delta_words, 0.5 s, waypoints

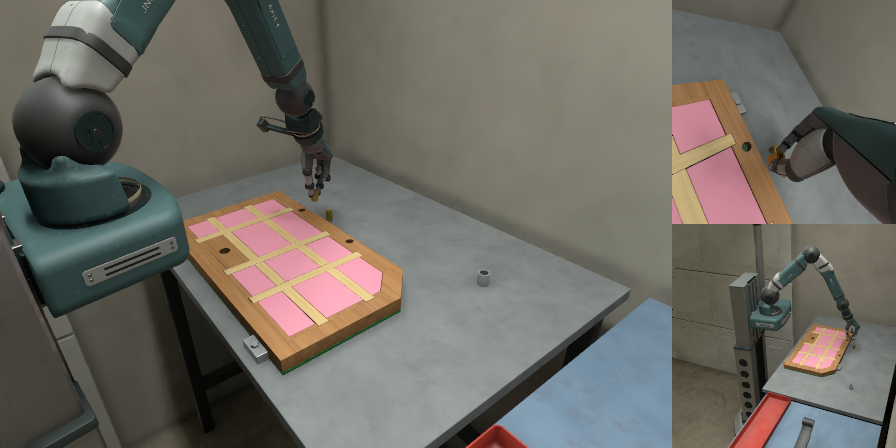R -69 436 966, -11 97 -22, 50 24 83, 3, tips 15 34 124, 16 60 125, 6 44 67. Base. Camera 524, -2 48 88, 100 5 0

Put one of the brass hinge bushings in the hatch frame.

R left 36 down 21 away 19 tipnear 1 ccw 4 tipleft 1 close 3t501506498i501494498m500500500
